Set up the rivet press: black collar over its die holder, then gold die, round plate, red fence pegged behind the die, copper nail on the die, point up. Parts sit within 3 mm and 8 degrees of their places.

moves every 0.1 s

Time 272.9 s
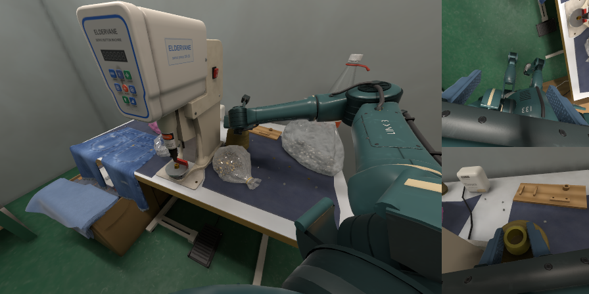C535 R521578402512554583599500486037e584529330 L430492268501600500585499553110e417473203 E468535

R534496492e532514482
R536498492e534519479
R531502493
R524505494
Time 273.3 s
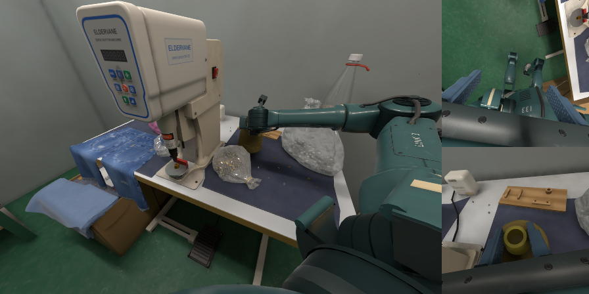C535 R537578399512555583599500486037e597535321 L430491268501600500585499553110e416473203 E468535

R513509496
R505510498
R500506500
R500501500
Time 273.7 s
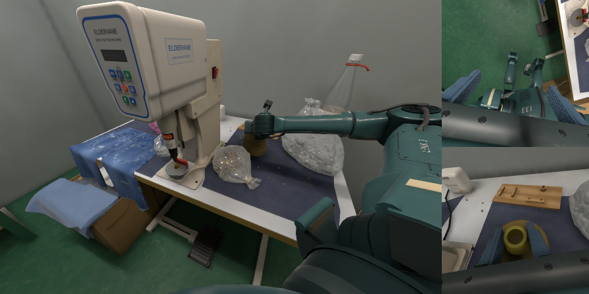C535 R540582398512554583599500486037e600537319 L430491268501600500585499553110e417473203 E468535

hold
hold
hold
R500500500500500500520
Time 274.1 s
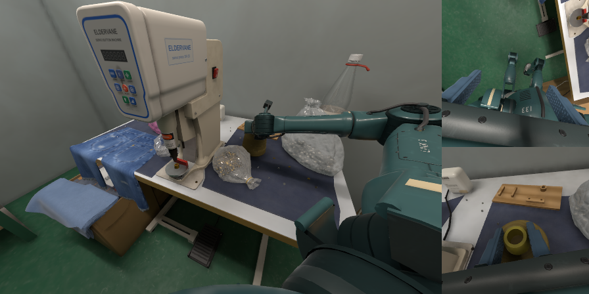C535 R538578399512554583599500485037e597534320 L426488270501600500585499552110e412470206 E468535

hold
hold
hold
hold
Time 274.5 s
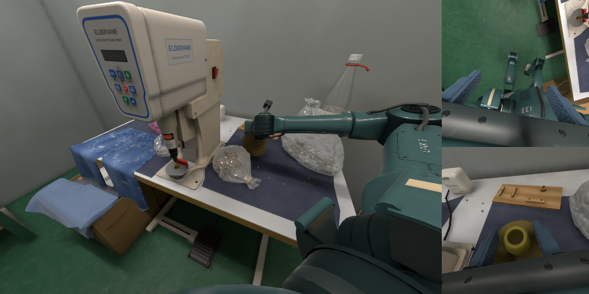C535 R538578399512554583599500485057e597534320 L426488270501600500585499552110e412470206 E468535

hold
hold
hold
R500490498
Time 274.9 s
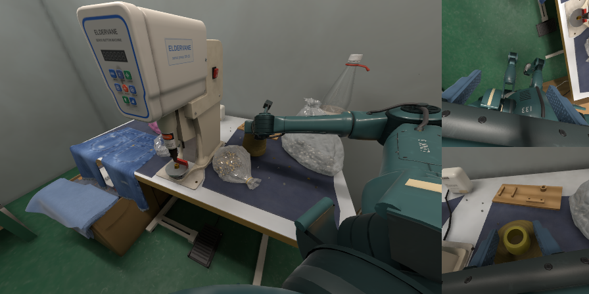C535 R538578399512554583599500485057e597534320 L426488270501600500585499552110e412470206 E468535

R500478496500500500504
R499468493
R498464489500501500512
R497462483
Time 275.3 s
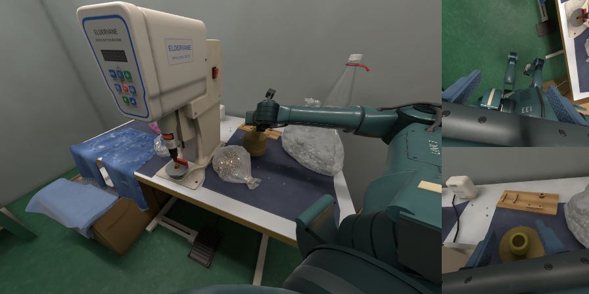C535 R537566396513554583599500485070e598533319 L426488270501600500585499552110e412470206 E468535

R497465479500500500510
R498472482
R498481488
R499491494
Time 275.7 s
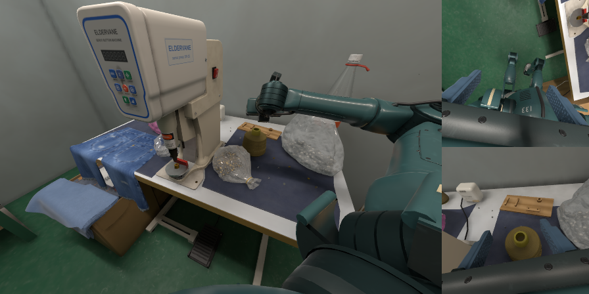C535 R536554389512554583599500485080e599532317 L426488270501600500585499552110e412470206 E468535

hold
hold
hold
hold
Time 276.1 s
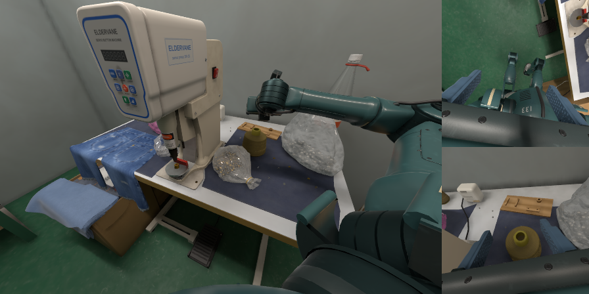C535 R536553388512554583599500485080e600532317 L426488270501600500585499552110e412470206 E468535

hold
hold
hold
hold
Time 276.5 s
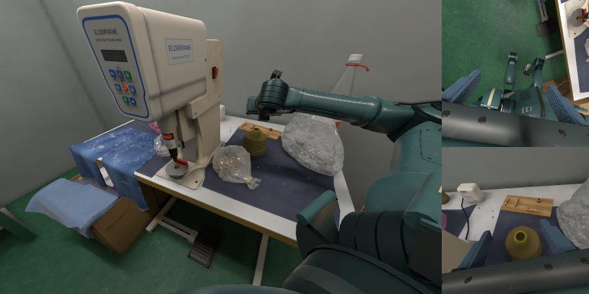C535 R536553388513554583599500485080e599532317 L426488270501600500585499552110e412470206 E468535

hold
hold
hold
hold
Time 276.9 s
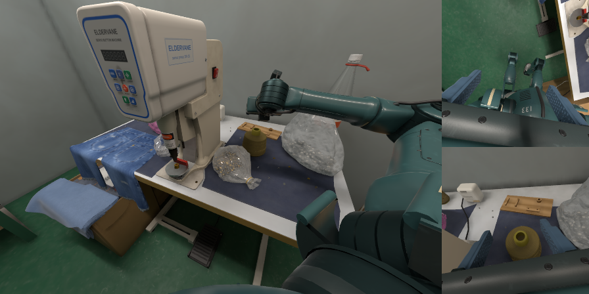C535 R536553388513554583599500485080e599532317 L426488270501600500585499552110e412470206 E468535

hold
hold
hold
hold
